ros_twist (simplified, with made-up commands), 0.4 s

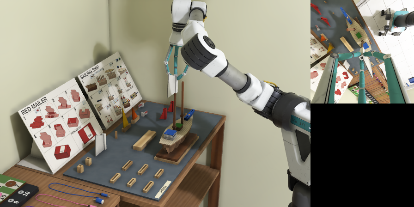R 200 -593 378, 4 -1 -100, 50 87 1, 11, tips 0 -12 198, 8 6 198, -13 6 199. Base. Camera 1321 961 1118, -50 -76 -41, -84 54 1

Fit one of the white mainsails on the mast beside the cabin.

twist: {linear: {x: -0.001, y: -0.001, z: -0.061}, angular: {x: 0.00, y: 0.00, z: 0.00}}
gripper: {position: 0.007}
thumb: {thumb_x: 0.000, thumb_y: 0.000, thumb_z: 0.000}
index: {index_x: 0.000, index_y: 0.000, index_z: 0.000}
middle: {middle_x: 0.000, middle_y: 0.000, middle_z: 0.000}
cmd_vel: {linear: {x: 0.000, y: 0.000}, angular: {z: 0.000}}
